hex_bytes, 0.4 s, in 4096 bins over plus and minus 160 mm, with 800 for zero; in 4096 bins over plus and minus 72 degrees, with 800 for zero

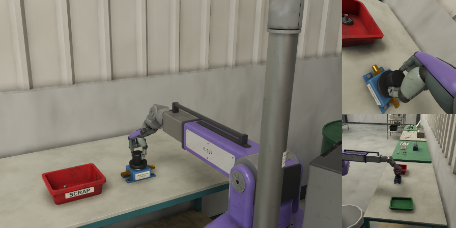R -139 659 1481, 1 100 1, -82 1 57, 18, tips 18 17 122, 16 69 123, 7 32 70, -8 29 64, -17 31 56. Camera 759, 0 31 95, 100 -1 0

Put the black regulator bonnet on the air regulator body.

8017F981E800800800F6C7DC79E8357E088484C800800800800800800800800800
